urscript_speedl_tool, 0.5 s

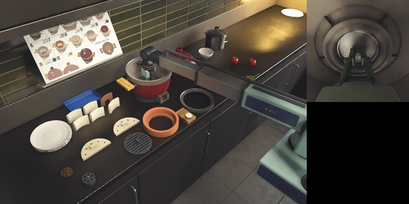R -28 983 1291, 1 100 -1, 75 0 66, 14. Base. Camera 1028, 0 65 76, 100 0 0

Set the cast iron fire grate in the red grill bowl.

speedl(in_tool([-0.002, -0.001, -0.028, 0.00, 0.00, 0.00]), a=5)
rq_move(183)
set_base([0.000, 0.000, 0.000])
